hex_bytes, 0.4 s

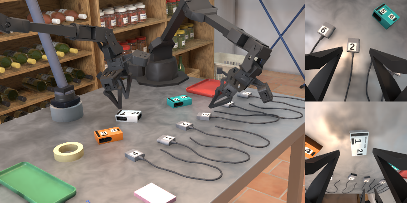R -107 399 1094, 20 98 6, 24 -10 96, 66. L 165 416 1085, -59 78 21, 32 -2 95, 54. Camera 1268, -2 35 94, 100 5 0

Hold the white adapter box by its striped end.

89F8B5866906B5684D000800800800800800800305
